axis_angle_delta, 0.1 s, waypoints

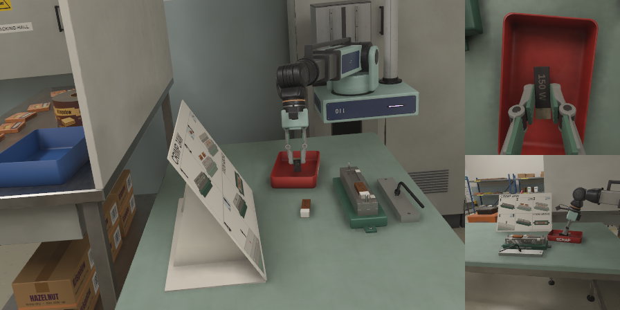R 658 -285 48, 34 -3 -94, -9 -100 0, 19. Base. Camera 2011 -414 557, -94 -3 -34, 0 100 -9

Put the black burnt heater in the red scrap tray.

position: 0.0 0.0 -1.7; gripper: 0.0
base: 0.0 0.1 0.0
